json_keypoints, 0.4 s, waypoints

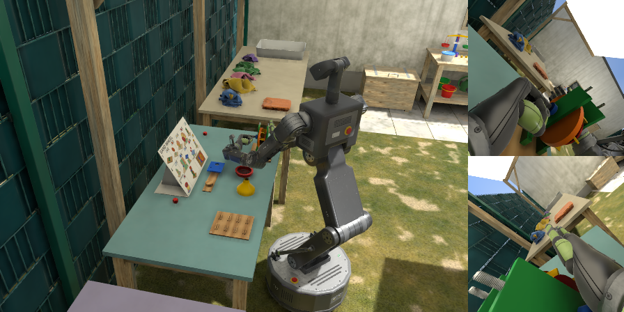R 575 -6 132, 90 44 -2, 44 -90 1, 29, tips 56 104 74, 27 143 97, 4 153 102, -17 145 97, -40 123 85. L 526 77 112, -31 -95 4, -95 30 -6, 0, tips 21 -44 80, 17 -51 125, 6 -44 75, -10 -40 67, -22 -38 60. Base. Camera -1195 1392 1282, 71 -48 -52, -55 -84 2
{"right": {"points": [467.8, -59.0, 133.5, 564.6, 15.9, 131.4, 586.3, -28.3, 131.8], "thumb": [56.0, 103.9, 74.1], "index": [26.5, 143.1, 96.7], "middle": [4.2, 153.4, 101.9], "ring": [-17.5, 144.7, 97.3], "little": [-39.7, 123.3, 84.8]}, "left": {"points": [562.9, 191.5, 107.2, 516.5, 80.4, 111.1, 535.5, 74.3, 112.3], "thumb": [21.1, -44.3, 80.2], "index": [16.6, -51.0, 125.4], "middle": [6.4, -43.7, 74.5], "ring": [-10.2, -40.3, 66.6], "little": [-22.2, -38.4, 59.8]}, "base": [0.0, 0.0, 0.000]}

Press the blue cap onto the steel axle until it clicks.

{"right": {"points": [470.5, -53.0, 134.1, 569.3, 19.5, 133.4, 590.1, -26.0, 133.5], "thumb": [55.9, 104.0, 74.1], "index": [26.2, 142.6, 97.0], "middle": [4.1, 153.4, 101.8], "ring": [-17.4, 144.4, 97.2], "little": [-39.8, 123.3, 84.8]}, "left": {"points": [558.4, 182.9, 104.9, 510.2, 72.6, 108.4, 529.1, 66.2, 109.7], "thumb": [21.2, -44.1, 80.5], "index": [15.8, -50.8, 124.3], "middle": [6.2, -43.5, 75.2], "ring": [-10.3, -40.3, 66.7], "little": [-22.5, -38.3, 60.5]}, "base": [0.1, 0.0, 0.000]}
